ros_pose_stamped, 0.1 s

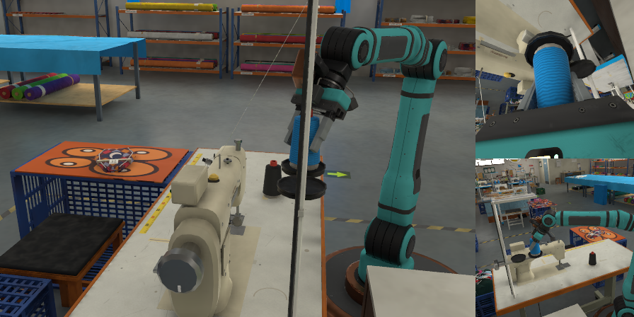R 635 147 349, 57 9 -82, -16 99 0, 56. Camera 1287 816 640, -55 -76 -33, -81 58 1
pose: {position: {x: 0.6353, y: 0.1467, z: 0.3491}, orientation: {x: -0.077, y: 0.950, z: 0.025, w: 0.301}}
gripper: {position: 0.0561}

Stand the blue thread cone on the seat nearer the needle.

pose: {position: {x: 0.6358, y: 0.1465, z: 0.3468}, orientation: {x: -0.077, y: 0.950, z: 0.024, w: 0.302}}
gripper: {position: 0.0463}
